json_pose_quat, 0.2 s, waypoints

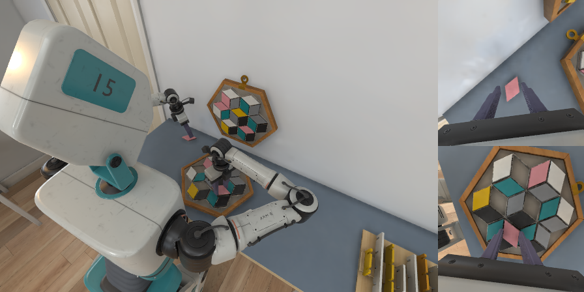R 364 -151 58, 0 0 -100, 90 -43 0, 43. L 624 181 49, 19 -15 -97, -62 -79 0, 58. Base. Camera -75 -358 834, 62 31 -72, 45 -89 0
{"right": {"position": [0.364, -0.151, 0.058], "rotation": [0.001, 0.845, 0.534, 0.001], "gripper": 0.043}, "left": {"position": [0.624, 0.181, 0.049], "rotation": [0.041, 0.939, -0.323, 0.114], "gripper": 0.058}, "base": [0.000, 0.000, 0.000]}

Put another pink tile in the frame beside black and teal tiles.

{"right": {"position": [0.366, -0.152, 0.045], "gripper": 0.033}, "left": {"position": [0.624, 0.180, 0.024], "rotation": [0.040, 0.938, -0.324, 0.114]}}
